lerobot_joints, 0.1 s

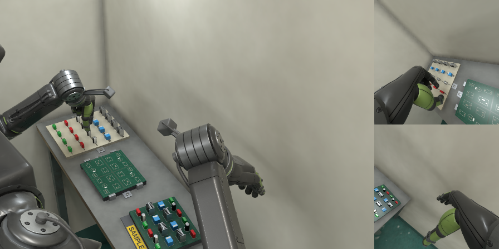R joints 65 67 -38 131 -111 98 -127, 411 -269 309, 0 0 -100, 100 0 0, 96, tips 15 -12 123, 21 106 124, 4 106 125, -13 107 122, -28 104 102. L joints 23 33 -16 119 8 -113 61, 458 320 133, -1 -2 -100, -70 -72 2, 11, tips 15 -28 124, 16 -64 125, 6 -44 74, -10 -40 66, -21 -39 59. Torso joints 450. Base. Camera -88 -646 940, 57 57 -59, 73 -68 6
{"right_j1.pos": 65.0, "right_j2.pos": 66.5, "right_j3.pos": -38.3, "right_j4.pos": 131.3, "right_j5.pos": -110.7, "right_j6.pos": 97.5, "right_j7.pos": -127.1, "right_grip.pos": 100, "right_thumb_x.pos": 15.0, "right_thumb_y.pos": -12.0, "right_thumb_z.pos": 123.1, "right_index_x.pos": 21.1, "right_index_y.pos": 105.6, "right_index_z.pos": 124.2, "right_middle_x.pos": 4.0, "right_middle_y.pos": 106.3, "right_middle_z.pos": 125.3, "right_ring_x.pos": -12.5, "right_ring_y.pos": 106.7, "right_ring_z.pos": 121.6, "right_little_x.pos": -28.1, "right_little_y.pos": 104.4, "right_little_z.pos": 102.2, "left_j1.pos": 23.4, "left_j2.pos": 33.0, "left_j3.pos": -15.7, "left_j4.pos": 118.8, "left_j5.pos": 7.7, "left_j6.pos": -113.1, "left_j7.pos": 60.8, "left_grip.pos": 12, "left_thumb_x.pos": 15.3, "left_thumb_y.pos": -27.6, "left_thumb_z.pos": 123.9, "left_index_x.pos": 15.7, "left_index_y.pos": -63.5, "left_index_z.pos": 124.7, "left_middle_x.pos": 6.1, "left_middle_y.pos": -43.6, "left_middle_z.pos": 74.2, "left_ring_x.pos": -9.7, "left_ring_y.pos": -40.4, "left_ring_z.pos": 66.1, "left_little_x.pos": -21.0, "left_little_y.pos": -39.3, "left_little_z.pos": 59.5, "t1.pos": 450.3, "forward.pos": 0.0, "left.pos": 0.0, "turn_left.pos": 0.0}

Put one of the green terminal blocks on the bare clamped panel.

{"right_j1.pos": 65.1, "right_j2.pos": 66.5, "right_j3.pos": -38.3, "right_j4.pos": 131.3, "right_j5.pos": -110.8, "right_j6.pos": 97.6, "right_j7.pos": -127.1, "right_grip.pos": 100, "right_thumb_x.pos": 14.9, "right_thumb_y.pos": -12.0, "right_thumb_z.pos": 123.1, "right_index_x.pos": 21.1, "right_index_y.pos": 105.6, "right_index_z.pos": 124.3, "right_middle_x.pos": 3.9, "right_middle_y.pos": 106.3, "right_middle_z.pos": 125.3, "right_ring_x.pos": -12.6, "right_ring_y.pos": 106.7, "right_ring_z.pos": 121.6, "right_little_x.pos": -28.2, "right_little_y.pos": 104.3, "right_little_z.pos": 102.2, "left_j1.pos": 18.9, "left_j2.pos": 35.3, "left_j3.pos": -9.8, "left_j4.pos": 114.1, "left_j5.pos": 5.0, "left_j6.pos": -110.6, "left_j7.pos": 65.1, "left_grip.pos": 0, "left_thumb_x.pos": 16.5, "left_thumb_y.pos": -44.5, "left_thumb_z.pos": 118.6, "left_index_x.pos": 17.3, "left_index_y.pos": -49.7, "left_index_z.pos": 119.3, "left_middle_x.pos": 6.0, "left_middle_y.pos": -43.7, "left_middle_z.pos": 72.8, "left_ring_x.pos": -9.7, "left_ring_y.pos": -40.5, "left_ring_z.pos": 64.7, "left_little_x.pos": -20.9, "left_little_y.pos": -39.2, "left_little_z.pos": 58.5, "t1.pos": 450.3, "forward.pos": -0.1, "left.pos": 0.1, "turn_left.pos": 0.0}
